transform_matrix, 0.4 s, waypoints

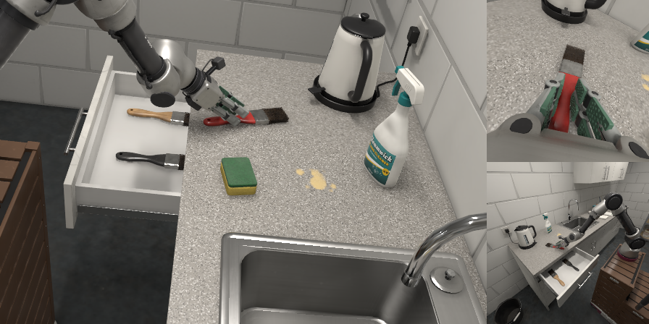R 839 347 326, 73 26 -64, 34 -94 0, 22. Camera 734 -918 1186, 9 78 -62, 99 0 14
matrix: 0.599 0.338 0.726 0.839 0.215 -0.941 0.260 0.347 0.771 0.000 -0.636 0.326; gripper: 0.022

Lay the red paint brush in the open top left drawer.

matrix: 0.598 0.338 0.727 0.836 0.215 -0.941 0.261 0.348 0.772 0.000 -0.636 0.372; gripper: 0.000
